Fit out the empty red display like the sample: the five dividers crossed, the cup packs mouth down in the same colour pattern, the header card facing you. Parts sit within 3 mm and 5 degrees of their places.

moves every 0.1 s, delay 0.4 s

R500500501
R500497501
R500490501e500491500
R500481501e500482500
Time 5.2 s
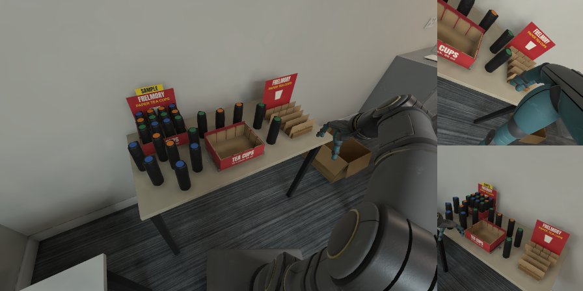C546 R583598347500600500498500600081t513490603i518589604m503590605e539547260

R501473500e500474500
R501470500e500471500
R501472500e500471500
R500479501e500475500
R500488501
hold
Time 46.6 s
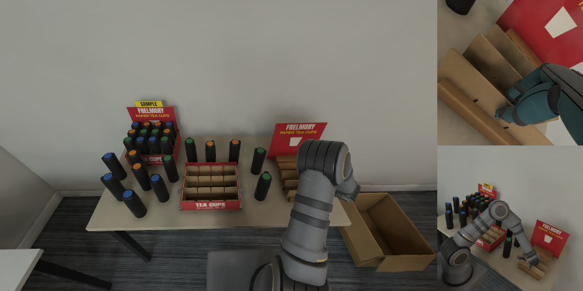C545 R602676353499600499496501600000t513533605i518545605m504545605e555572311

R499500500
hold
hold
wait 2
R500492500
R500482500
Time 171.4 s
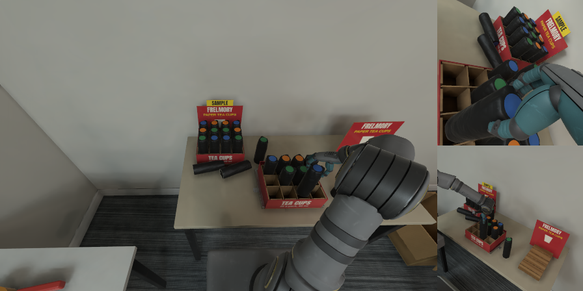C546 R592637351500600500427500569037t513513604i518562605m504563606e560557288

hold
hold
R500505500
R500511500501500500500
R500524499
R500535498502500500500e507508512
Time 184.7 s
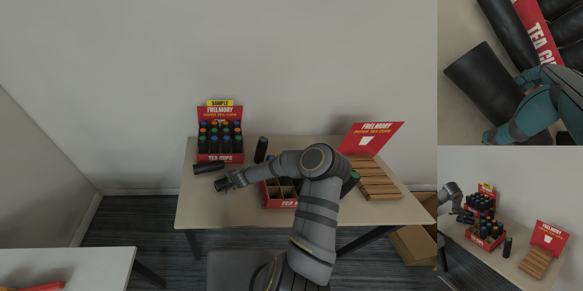C546 R517689373511599505460500591065t513501605i517578606m503578606e564582314

R516499507t500504500i500496500m500495500
Rt500504500i500496500m500495500
Rt500504500i500496500m500495500
Rt500504500i500496500m500495500
R501500500t500504500i500496500m500494500
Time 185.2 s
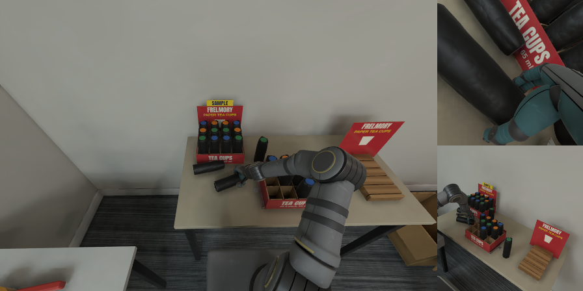C546 R528689378500600500459500591055t513505605i517573606m503573606e569583312

Rt500504500i500496500m500494500
Rt500504500i500495500m500494500
Rt500499500i500495500m500494500
Rt500502500i500499500m500499500
Rt500505499i500499499m500500499
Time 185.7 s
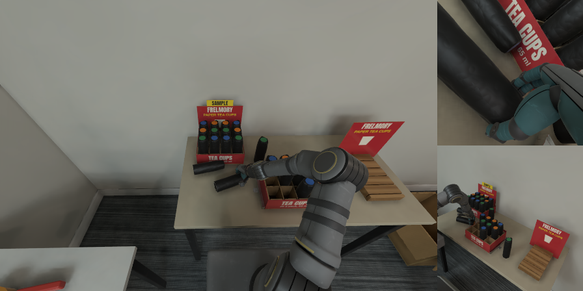C546 R529689378500600500459500591044t513510605i517568606m503564606e569583312

Rt500507499i500499499m500500499
Rm500498499
Ri500497500
Rt500504500
hold
hold
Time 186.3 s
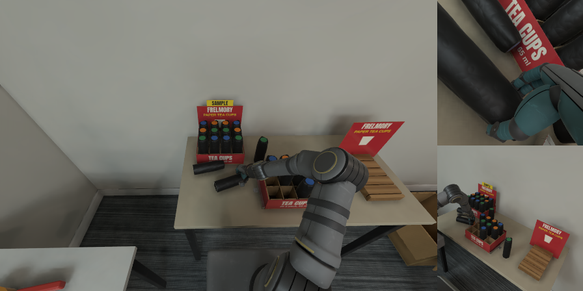C546 R529689378500600500459500591042t513511604i517566605m503563605e569583312

hold
hold
R500501500
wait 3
R499493500
R498486500
R496476499
R495470498
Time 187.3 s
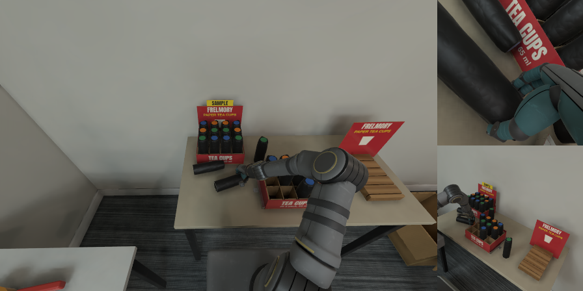C546 R529689378500600500459500591042t513511604i517566605m503563605e569583312

R494466497
R492465496
R490465495
R488466495
R486467494
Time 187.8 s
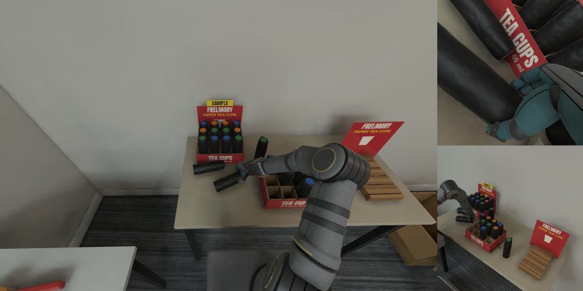C546 R527681378500600500459500591041t513511604i517566605m503563605e564575309

R483468493
R480470491
R478472490t500504500i500497500m500498500
R476475489t500504500i500496500
R474478489
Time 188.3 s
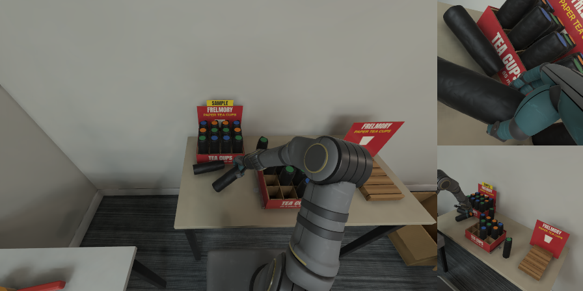C546 R523667375500600500459500591040t513512604i517566605m503562605e553563302

R472481488t500504500m500499500
R471485487i500496500
R473488488t501504500m500498500
R477491490t500504500i500497500m500498500
R485495494i500497500m500497500
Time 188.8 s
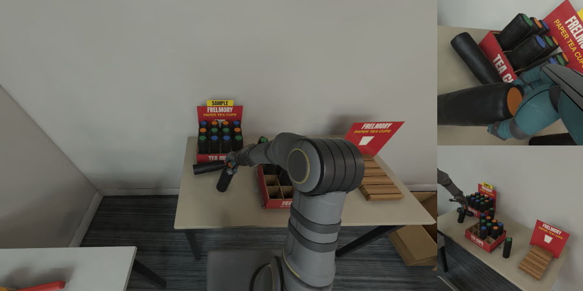C546 R512657371500600500459500591035t513514605i517564605m503560605e541556294

Rt500504500i500495500m500496500
Rt500505500i500495500m500496500
Rt500505500i500495500m500495500
Rt500505500i500495500m500495500
Rt500505500i500495500m500495500
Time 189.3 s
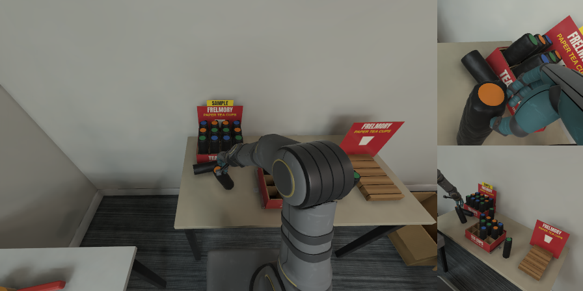C546 R505654367500600500459500591025t513519605i517558605m503556605e535554290

Rt500504500i500494500m500495500
Rt500505500i500494500m500495500
Rt500505500i500494500m500495500
Rt500505500i500494500m500495500
Rt500505500i500494500m500495500
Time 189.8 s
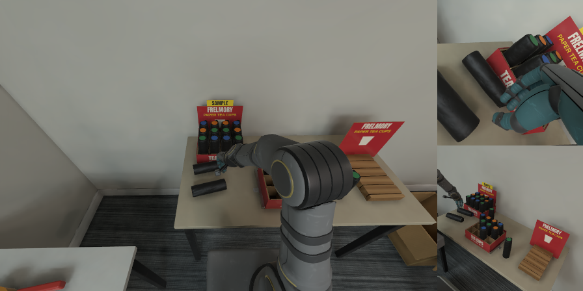C546 R504655367500600500459500591011t513526605i517550606m503549605e534554290

Rt499499500i501500500m500504500
Rt499493500i500512500m500512500
Rt500486500i500517500m500518500
Rt500483500i500520500m500519500
Rt500481499i500519499m501516500
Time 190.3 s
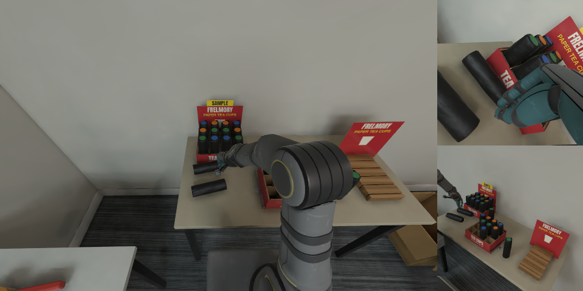C546 R504655367500600500459500591000t513532605i518543606m503543605e534554290

Rt500481500i500519500m500518500
hold
Rm500509500
hold
hold
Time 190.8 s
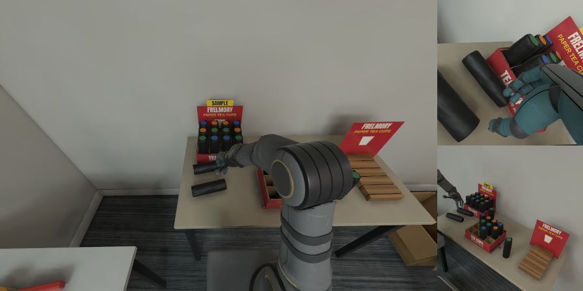C546 R504655367500600500459500591048t513509605i518570606m503569605e534554290

R500500500
R496503499500500498500
R490505498500501495500
R483507497501501491500
R477509496501501488500
R474509496502501486500
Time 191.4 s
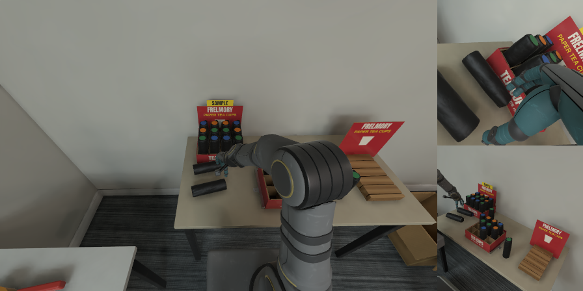C546 R504655367500600500459500591064t513501605i518577606m503578605e534554290

R469512494502502482500e426523476
R462513493503502479500e416536466
R456515493504503476500e412550459
R452514493505503475500e418563455
R451515492505502475500
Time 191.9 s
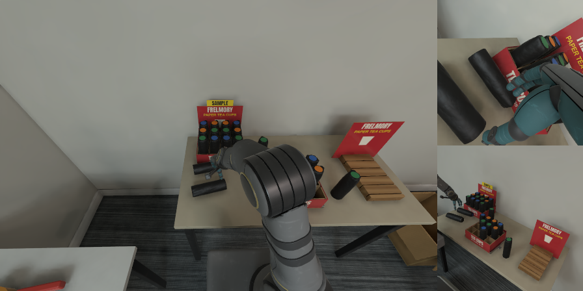C546 R496659365516599500461506592064t513501605i518577606m503578605e514558286

R451517491505502475500
R453523491504502475500
R456531491504502476500
R466535493503502480500
R479534495502501487500
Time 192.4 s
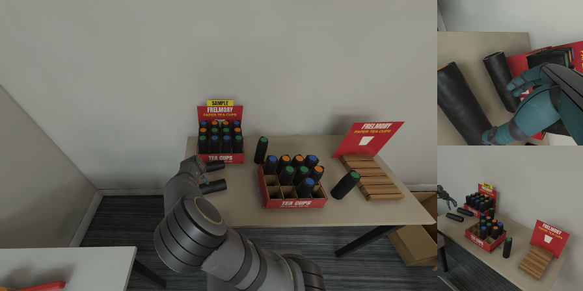C545 R479665362547588503468514594064t513501605i518577606m503578605e484581270

R490526497
hold
hold
hold
hold
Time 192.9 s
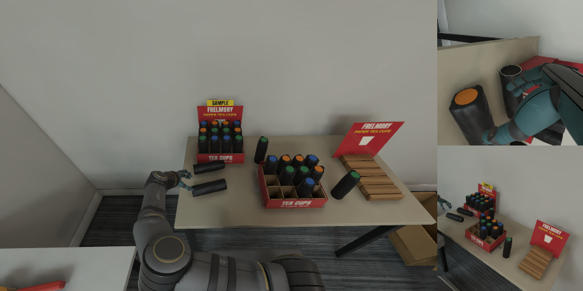C545 R467675359567574505474517595064t513501605i518577606m503578605e475604268

hold
hold
hold
R502499501
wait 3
R504503501
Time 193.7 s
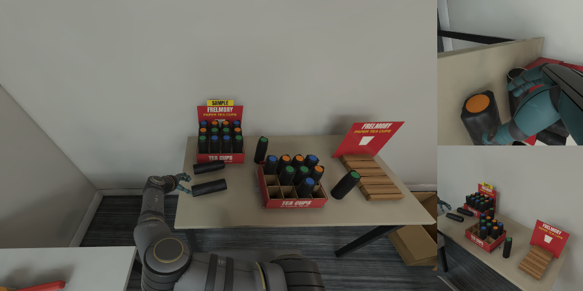C545 R466678359568573505474517595064t513501605i518577606m503578605e475605268

R509507501500501500500
R514513501
R518517502
R520520502
R521521502t500501500m500497500
R519519501t500503500i500498500m500495500
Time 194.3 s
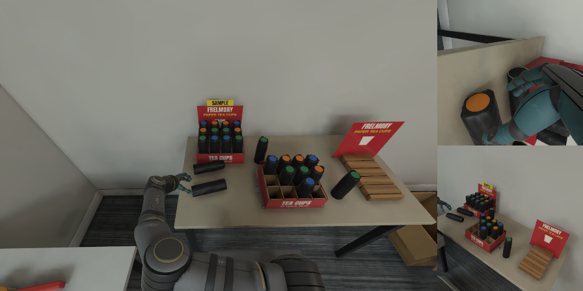C545 R468680359568573505474517595064t513501605i518577606m503578605e475605269

R516515501
R511509501t500503500m500495500
R506505501t500503500i500498500m500495500
Rt500503500i500498500m500495500
Rt500503500m500495500
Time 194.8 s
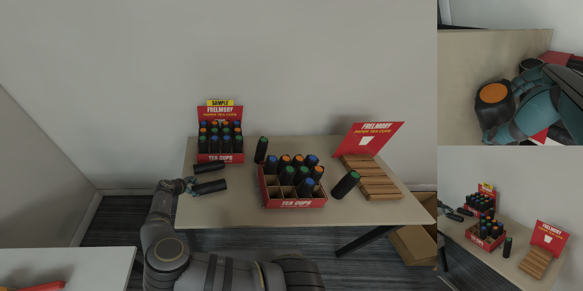C545 R476687360568573505475517595059t513503605i518576606m503574605e475608269

Rt500503500i500498500m500495500
Rt500503500i500498500m500495500
Rt500498500m500500499
Ri500497500m500501500
hold
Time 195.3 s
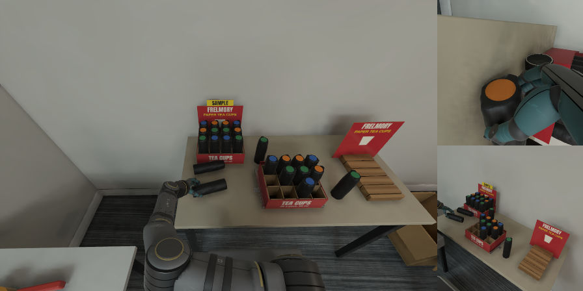C545 R477689360568573505475517595052t513506605i518574606m503568606e475608269

hold
Rt500499500i500497500
hold
Ri500497500
Rt500499500i500495500
R501497500500500501500
R503492501498500506500t500499500i500494500
